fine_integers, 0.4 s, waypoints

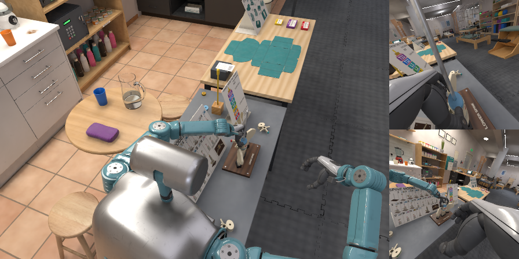R 488 -312 1117, -21 43 -88, 82 57 9, 58, tips 15 10 124, 24 83 125, 6 84 125. L 728 57 856, 12 -42 -90, -96 -26 -1, 26, tips 16 -18 107, 17 -74 108, 6 -45 63. Base. Camera -221 -384 1988, 55 44 -71, 60 -80 -4
48817,-31178,111732,-12301,-24242,-4181,5847,1527,990,12445,2400,8313,12533,636,8359,12521,72839,5711,85570,22472,-17204,5238,2647,1649,-1826,10701,1660,-7415,10773,629,-4530,6314,0,0,0

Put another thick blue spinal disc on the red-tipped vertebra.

48850,-31173,111701,-12300,-24237,-4177,5876,1448,999,12442,2400,8298,12533,635,8290,12523,72831,5652,85473,22453,-17197,5221,3128,1493,-1575,10754,1656,-7722,10774,633,-4451,6380,0,0,-2
